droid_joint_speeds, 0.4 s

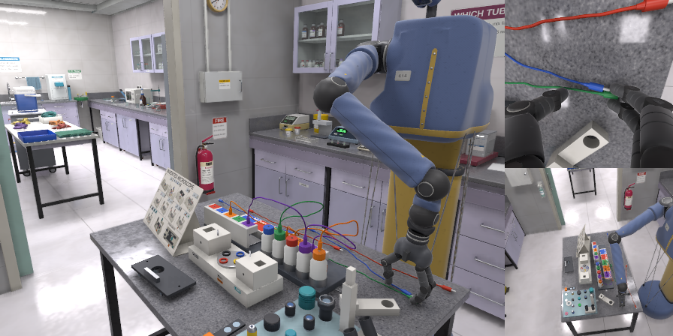R joints 78 -9 -122 74 -66 -3 95, 645 196 27, -3 -13 -99, 16 98 -13, 71, tips 0 -48 176, 15 46 177, -15 45 178. Torso joints 919. Base. Camera 1669 499 690, -71 -65 -27, -68 74 -1

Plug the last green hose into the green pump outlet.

[-0.03, -0.10, 0.01, -0.17, -0.02, 0.05, -0.06, 0.52, 0.000, 0.000, 0.000, 0.000, 0.000, 0.000, 0.000, 0.006, 0.001, 0.000, 0.000, 0.000, 0.000]
